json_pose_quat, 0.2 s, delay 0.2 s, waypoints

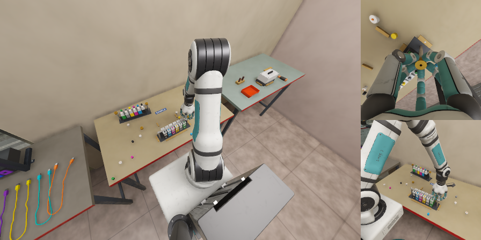R 453 -201 108, 0 0 -100, -96 27 0, 23, tips 0 -20 146, 18 -7 147, 11 16 147, -11 15 146, -17 -6 147. Base. Camera 3 147 861, 49 -31 -82, -53 -85 0
{"arm": {"position": [0.453, -0.201, 0.108], "rotation": [0.001, -0.604, 0.797, 0.000], "gripper": 0.023, "thumb": [0.000, -0.020, 0.146], "index": [0.018, -0.007, 0.147], "middle": [0.011, 0.016, 0.147], "ring": [-0.011, 0.015, 0.146], "little": [-0.017, -0.006, 0.147]}, "base": [0.000, 0.000, 0.000]}

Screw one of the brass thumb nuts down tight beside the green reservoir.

{"arm": {"position": [0.453, -0.202, 0.107], "rotation": [0.002, -0.601, 0.800, 0.000], "thumb": [0.000, -0.020, 0.145], "index": [0.019, -0.007, 0.146], "middle": [0.012, 0.016, 0.146], "ring": [-0.010, 0.015, 0.145], "little": [-0.017, -0.006, 0.146]}, "base": [-0.001, 0.000, 0.000]}
